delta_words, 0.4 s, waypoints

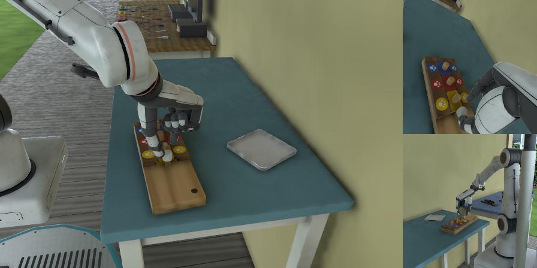R -67 401 585, 2 100 3, 48 -4 88, 20, tips 21 38 176, 21 95 178, 9 64 94, -14 57 85, -31 57 76. Base. Camera 489, 2 54 84, 100 -3 0

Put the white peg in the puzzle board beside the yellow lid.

R left 24 up 63 near 24 tipaway 0 open 1t500499500i500500500m500497510r500500506l500499505 B500500500
